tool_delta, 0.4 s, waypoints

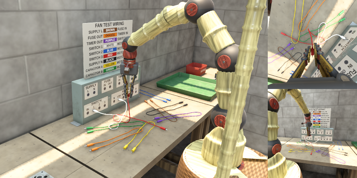R -7 502 1281, 1 100 7, -99 0 11, 10. Base. Camera 681, 1 35 94, 100 -4 0

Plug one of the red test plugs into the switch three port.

R481551524496499446490 B500500501
